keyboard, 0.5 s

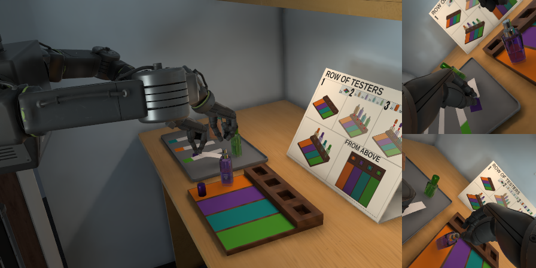R 12 441 1008, 0 100 0, 91 0 40, 5, tips 13 31 105, 20 48 105, 5 48 105, -8 34 56, -18 33 50. L -68 531 1133, 0 100 0, -95 0 -31, 0, tips 12 -31 106, 19 -40 105, 5 -39 105, -8 -34 48, -18 -34 43. Base. Camera 604, -5 39 92, 99 12 0

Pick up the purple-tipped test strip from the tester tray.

R> x1 L> d16 r19 s8 k12 e2 j6 ring -1 -1 -1
